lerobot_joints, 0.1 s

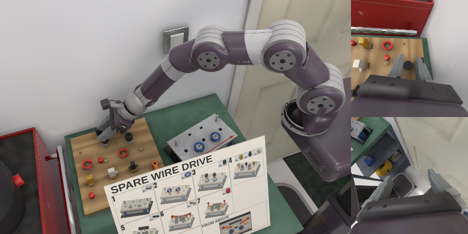R joints 52 7 35 129 59 46 18, 271 -234 188, 32 59 -74, 82 -56 -9, 94. L joints 55 48 42 56 -117 20 -44, 347 726 80, 12 72 -69, 99 -17 -1, 34. Torso joints 823. Base. Camera -293 706 884, 59 -23 -77, -36 -93 0
{"right_j1.pos": 51.9, "right_j2.pos": 7.1, "right_j3.pos": 35.3, "right_j4.pos": 129.5, "right_j5.pos": 59.2, "right_j6.pos": 45.8, "right_j7.pos": 18.1, "right_grip.pos": 100, "left_j1.pos": 55.4, "left_j2.pos": 47.6, "left_j3.pos": 42.2, "left_j4.pos": 55.9, "left_j5.pos": -117.1, "left_j6.pos": 20.4, "left_j7.pos": -44.1, "left_grip.pos": 36, "t1.pos": 822.6, "forward.pos": 0.0, "left.pos": 0.0, "turn_left.pos": 0.0}

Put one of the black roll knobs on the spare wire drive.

{"right_j1.pos": 51.9, "right_j2.pos": 7.1, "right_j3.pos": 35.3, "right_j4.pos": 129.5, "right_j5.pos": 59.2, "right_j6.pos": 45.8, "right_j7.pos": 18.2, "right_grip.pos": 100, "left_j1.pos": 55.4, "left_j2.pos": 48.1, "left_j3.pos": 42.3, "left_j4.pos": 55.5, "left_j5.pos": -117.2, "left_j6.pos": 20.4, "left_j7.pos": -43.9, "left_grip.pos": 36, "t1.pos": 822.5, "forward.pos": -0.1, "left.pos": 0.0, "turn_left.pos": 0.0}
